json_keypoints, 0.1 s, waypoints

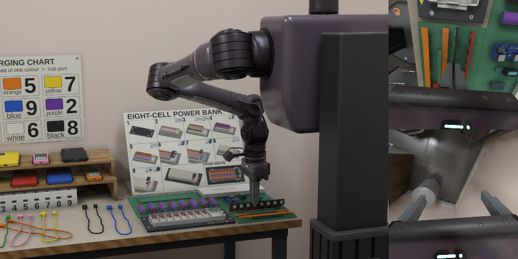R 559 -333 173, 0 0 -100, 90 44 0, 110. L 354 59 42, 0 0 -100, 100 0 0, 3. Base. Camera -1245 680 576, 95 -26 -18, -27 -96 -1
{"right": {"points": [559.3, -333.8, 293.1, 501.0, -361.5, 172.8, 618.0, -305.0, 173.3]}, "left": {"points": [354.0, 58.8, 162.1, 365.7, 58.5, 42.1, 342.5, 58.6, 42.1]}, "base": [0.0, 0.0, 0.000]}

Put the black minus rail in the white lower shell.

{"right": {"points": [559.0, -332.9, 293.6, 500.7, -360.8, 173.3, 617.8, -304.2, 173.8]}, "left": {"points": [343.4, 121.7, 184.1, 352.7, 120.8, 64.0, 332.7, 120.7, 64.1]}, "base": [0.0, 0.1, 0.000]}
